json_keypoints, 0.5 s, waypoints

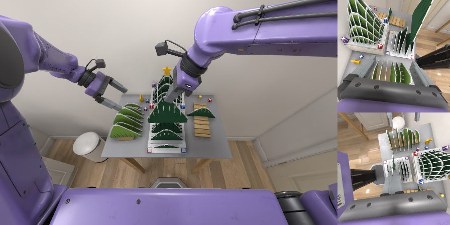R 389 0 1215, 0 44 -90, 100 0 0, 2. L 461 213 1133, 0 -65 -76, -100 0 0, 94. Base. Head 0 54. Camera 122 1 1502, 58 0 -81, 1 -100 0
{"right": {"points": [388.5, -52.6, 1322.5, 378.1, 0.1, 1214.7, 399.6, 0.0, 1214.7]}, "left": {"points": [461.1, 290.1, 1224.3, 403.9, 212.8, 1132.6, 517.9, 212.3, 1132.7]}, "base": [0.0, 0.0, 0.000], "head": [0.006, 0.951]}

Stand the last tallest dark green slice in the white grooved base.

{"right": {"points": [386.7, -50.4, 1197.1, 376.8, 2.8, 1089.6, 396.8, 2.7, 1089.6]}, "left": {"points": [461.6, 290.1, 1223.9, 404.3, 212.9, 1132.2, 518.3, 212.3, 1132.3]}, "base": [0.1, 0.0, 0.000], "head": [0.008, 0.949]}
